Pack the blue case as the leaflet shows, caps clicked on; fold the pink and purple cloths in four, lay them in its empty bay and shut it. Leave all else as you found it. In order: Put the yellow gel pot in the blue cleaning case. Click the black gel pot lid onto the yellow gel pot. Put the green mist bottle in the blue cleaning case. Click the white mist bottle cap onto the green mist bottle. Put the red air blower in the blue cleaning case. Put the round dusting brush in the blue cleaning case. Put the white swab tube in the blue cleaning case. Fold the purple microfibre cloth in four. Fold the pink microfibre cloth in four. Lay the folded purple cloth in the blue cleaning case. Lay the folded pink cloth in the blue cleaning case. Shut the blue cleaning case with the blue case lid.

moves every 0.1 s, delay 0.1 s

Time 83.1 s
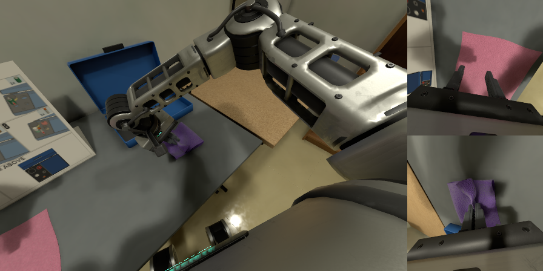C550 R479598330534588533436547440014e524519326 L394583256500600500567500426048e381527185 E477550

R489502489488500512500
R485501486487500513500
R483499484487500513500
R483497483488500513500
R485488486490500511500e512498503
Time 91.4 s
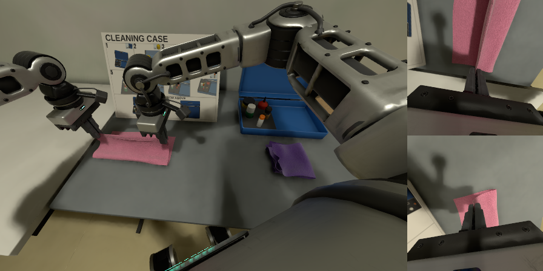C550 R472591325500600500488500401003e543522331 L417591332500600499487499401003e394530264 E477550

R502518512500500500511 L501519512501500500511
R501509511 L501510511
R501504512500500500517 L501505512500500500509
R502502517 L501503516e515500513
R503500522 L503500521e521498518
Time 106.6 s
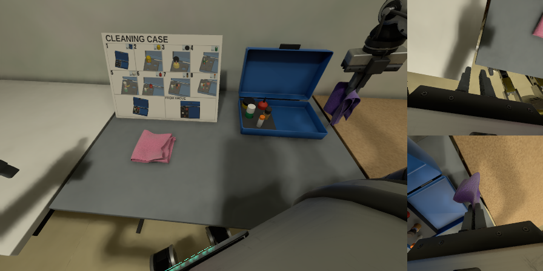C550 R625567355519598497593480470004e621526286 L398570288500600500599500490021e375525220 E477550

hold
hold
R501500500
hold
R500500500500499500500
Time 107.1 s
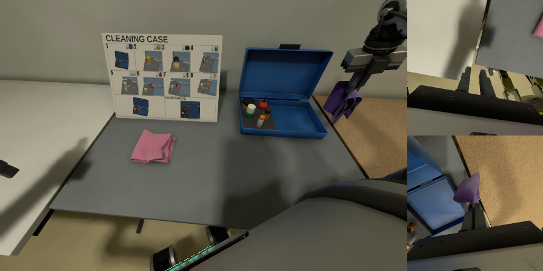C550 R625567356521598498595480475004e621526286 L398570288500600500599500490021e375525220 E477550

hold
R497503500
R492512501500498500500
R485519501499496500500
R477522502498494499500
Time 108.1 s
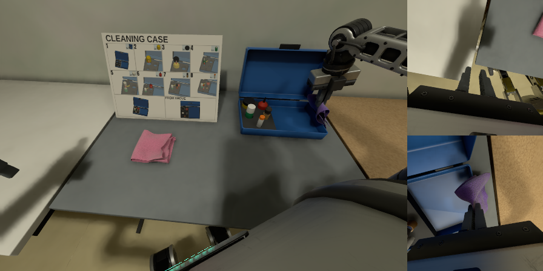C550 R607582358525597498596475489004e619527291 L398570288500600500599500490021e375525220 E477550

R472518503500500503500
R472518503501500505500
R473517502501500507500
R474516502501500509500
R476515502501500510500
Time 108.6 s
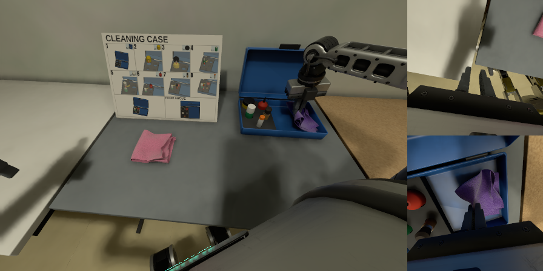C550 R592592359516599498598484490004e616529296 L398570288500600500599500490021e375525220 E477550

R479513502501500511500
R483511502501500510500
R488508501500500508512
R491504500500499508500
R494501500501500508509
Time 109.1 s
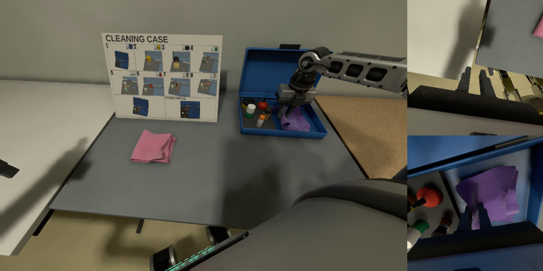C550 R582598360499600499599501490016e615530297 L398570288500600500599500490021e375525220 E477550

R495499501501500507500
R495494501501500504506
R496487501
R497480500500500498500
R498474500499500495500
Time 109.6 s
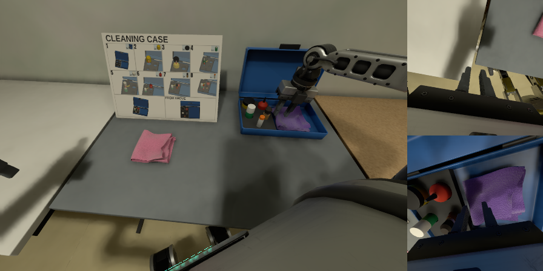C550 R579594361491600501599509490031e616529296 L398570288500600500599500490021e375525220 E477550

R498471499499500495500
R497472494
R492476486500500499503
R482482472
R474488461
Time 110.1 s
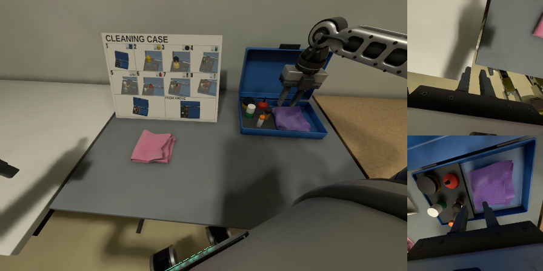C550 R576580356496600501599504490034e616528295 L397570288500600500599500490021e375525220 E477550

R470492456
R467495457
R463498461
R458499467
R453500474499499500500
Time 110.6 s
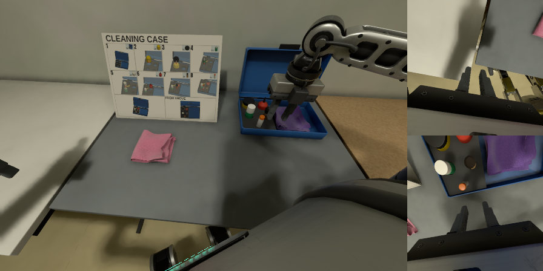C550 R557576334497600501599503490034e619527291 L398570288500600500599500490021e375525220 E477550

R450502481499499499504
R448503488
R446503494499499500503
R446504498
R446505501500499499500
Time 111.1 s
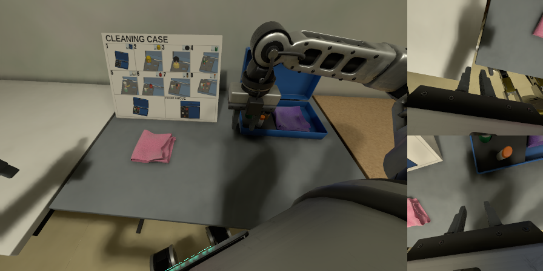C550 R529577326498600500600502491041e603531312 L398570288500600500599500490021e375525220 E477550

R447504501e450479532
R447504501500499500505e450476526
R447503502e447493520
R446505501500500500500e445502516
R446504501500499499500e445500511
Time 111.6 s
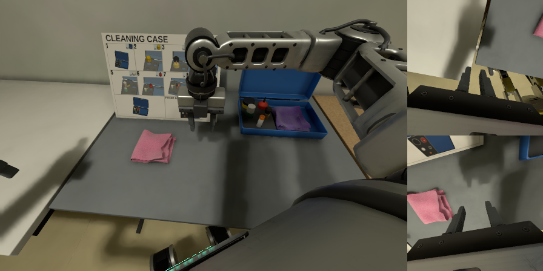C550 R499580327500600500600500493046e574527328 L398570288500600500599500490021e375525220 E477550

R446504501500499500505
R447505501500499500500
R447505502500499500503
R446504502
R447505502501499500500
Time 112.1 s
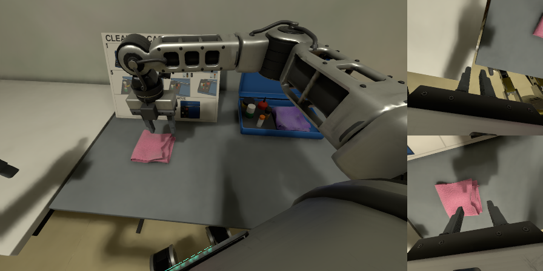C550 R469582328502600499600498494054e543528331 L398570288500600500599500490021e375525220 E477550

R448508502501499499500
R456512501
R474518501
R489518502500500501503
R497510503
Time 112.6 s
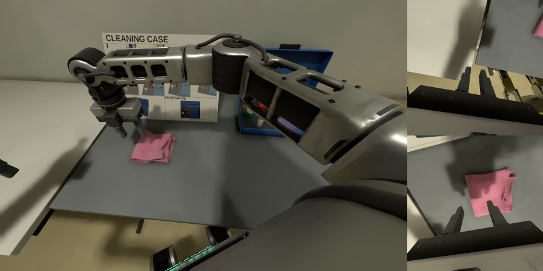C550 R447589328504600500600496495054e518530323 L398570288500600500599500490021e375525220 E477550

hold
hold
R500500500
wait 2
R501509500
R503519501500501500500
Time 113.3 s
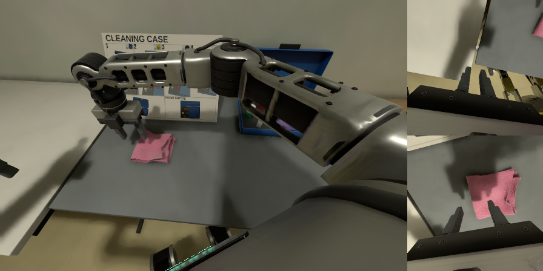C550 R446590329503600500600497495057e517532322 L398570288500600500599500490021e375525220 E477550

R504525501
R504525501500502500500
R503520500
R502515500500500500488
R503508500
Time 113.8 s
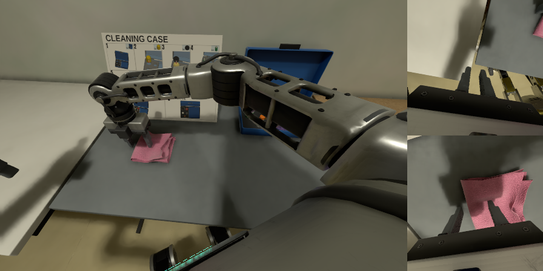C550 R448602329503600499600497492057e518538322 L398570288500600500599500490021e375525220 E477550

R504507500500500500487
R506507500500500499500
R505507500500500500490
R507507499500500499500
R508507499499500498490
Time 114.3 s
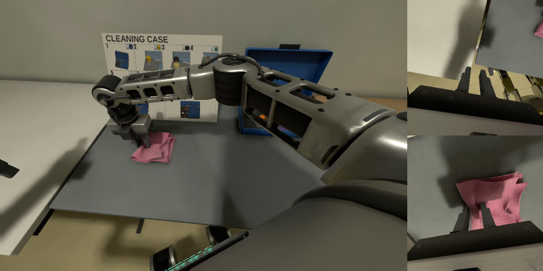C550 R450602329505600500600495493026e519538323 L398570288500600500599500490021e375525221 E477550

R509507499499500496490
R511507499499500495491
R511507500500500496492
R511507500500500497494
R509506500499500498494
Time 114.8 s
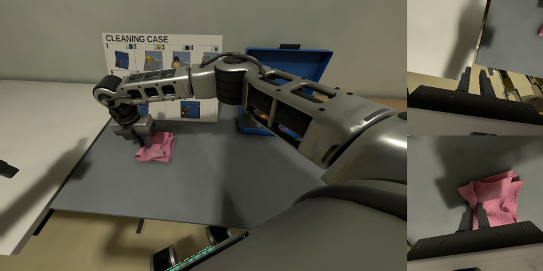C550 R453602329508600500599492493012e520537324 L398570288500600500599500490021e375525221 E477550

R506507500499500498495
R504507500499500498495
hold
hold
R505497500500500499500
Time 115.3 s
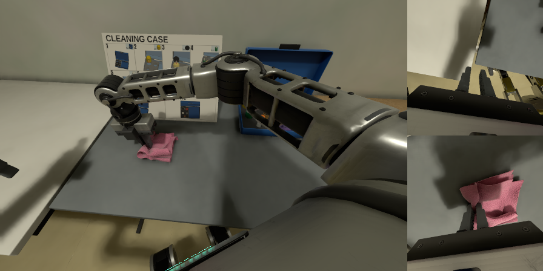C550 R454602329509600499599490493008e520537324 L398570288500600500599500490021e375525221 E477550

R504486500
R501470500500500501500
R499458499500501503500
R500452500500501504500
R502449500500501505500
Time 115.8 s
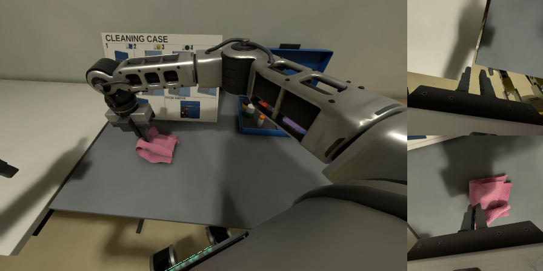C550 R455590328508600500599492492005e523531325 L398570288500600500599500490021e375525220 E477550

R512451499500501505500
R525457499500501505500
R538471498500501504500
R548485497500500502500
R552494497
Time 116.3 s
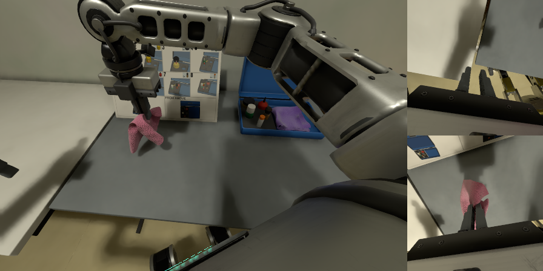C550 R465566328498600500599502490005e538520330 L398570288501600500599499490021e375525220 E477550

R553499497500500501500
R554501496
R554501496499500501500
R553501496499500501500
R554502497500500501500
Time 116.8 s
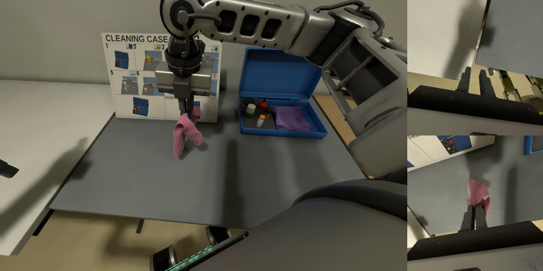C550 R495565326495600501599505490005e569522330 L398570288501600500599499490021e375525220 E477550

R554501497500500501500
R554501496499500501500
R553501496499500501500
R553501497500500501500
R554501497500500501500
